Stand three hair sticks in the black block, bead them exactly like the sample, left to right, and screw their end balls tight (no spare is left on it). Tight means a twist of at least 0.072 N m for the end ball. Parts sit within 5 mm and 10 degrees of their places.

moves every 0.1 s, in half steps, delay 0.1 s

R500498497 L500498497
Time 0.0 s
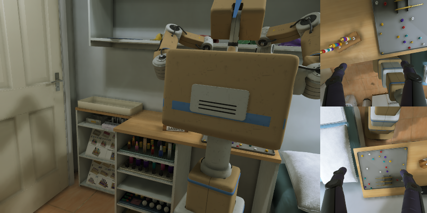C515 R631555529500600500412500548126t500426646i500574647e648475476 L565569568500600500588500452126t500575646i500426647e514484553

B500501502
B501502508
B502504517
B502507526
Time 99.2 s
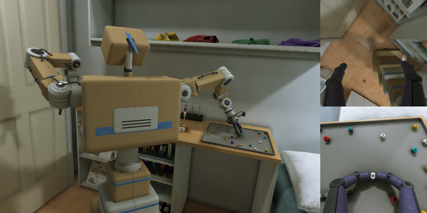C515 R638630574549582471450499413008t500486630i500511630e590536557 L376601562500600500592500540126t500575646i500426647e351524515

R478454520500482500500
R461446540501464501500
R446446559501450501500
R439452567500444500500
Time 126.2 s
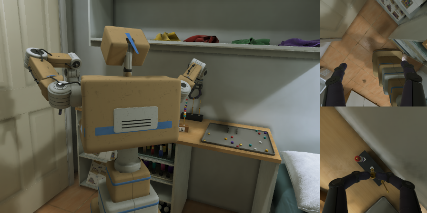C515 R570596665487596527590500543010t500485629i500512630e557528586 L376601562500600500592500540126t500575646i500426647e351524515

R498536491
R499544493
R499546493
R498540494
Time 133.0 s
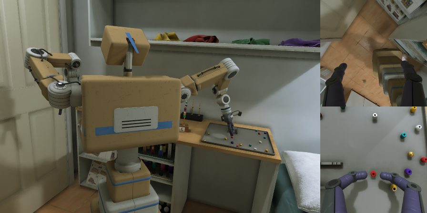C515 R622630570535592485461500408026t500478630i500521630e592526544 L376601562500600500592500540126t500575646i500426647e351524515

R500516497
R499510496
R497504497
hold
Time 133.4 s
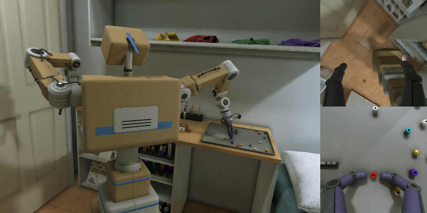C515 R622634570535592485461500408026t500478630i500521630e592528545 L376601562500600500592500540126t500575646i500426647e351524515

hold
Rt500506500i500495500
hold
Rt500505500
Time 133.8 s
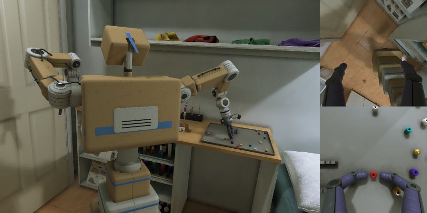C515 R621634570535592485461500408019t500483630i500518630e592528545 L376601562500600500592500540126t500575646i500426647e351524515

Rt500503500i500495500
Ri500495500
Rt500502500
Rt500503500i500495500
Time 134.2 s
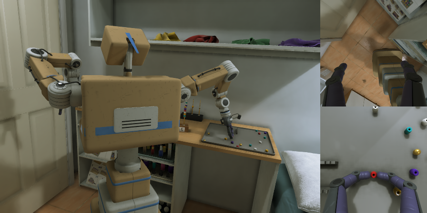C515 R621634570535592485461500408012t500486630i500514631e592528545 L376601562500600500592500540126t500575646i500426647e351524515

Rt500500499i500498499
Rt500501498i500495497
R500498497t500503497i500493495
Ri500494496
Rt500505498i500494497
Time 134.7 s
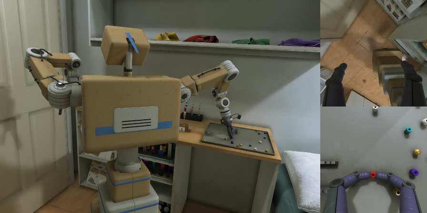C515 R622634570535592485461500408010t500486629i500512629e592528545 L376601562500600500592500540126t500575646i500426647e351524515

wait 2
Ri500493497
hold
R500498500
hold
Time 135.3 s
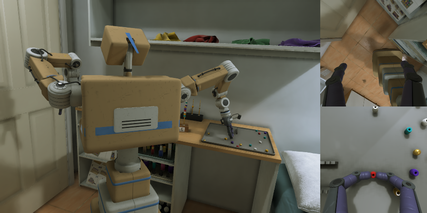C515 R622634570535592485461500408009t500486629i500512630e592528545 L376601562500600500592500540126t500575646i500426647e351524515

hold
hold
R499496496
R499492496
R500486497
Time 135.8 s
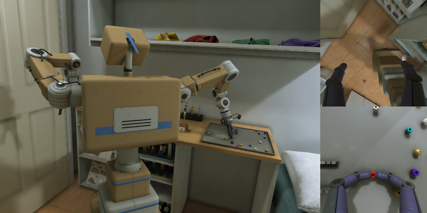C515 R622634570535592485461500408009t500486629i500512630e592528545 L376601562500600500592500540126t500575646i500426647e351524515

R499480499
R499474499
R496466504500496500500
R485456522500480500500
